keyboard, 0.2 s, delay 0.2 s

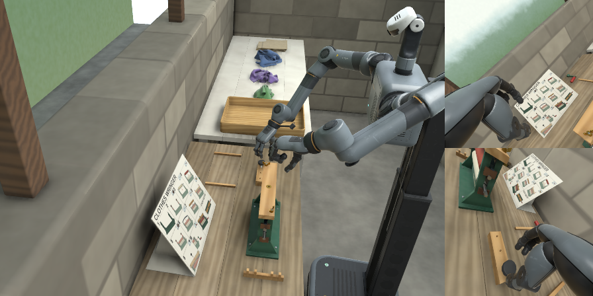R 239 1105 1716, 2 100 1, -81 2 -59, 49, tips 17 14 124, 27 80 125, 6 79 125, -13 40 66. L 194 714 1051, -25 96 13, 85 28 -44, 26, tips 16 -18 124, 26 -75 125, 6 -44 75, -13 -40 67. Base. Camera 1225, 1 53 85, 100 -2 0

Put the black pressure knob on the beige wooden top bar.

L> x1
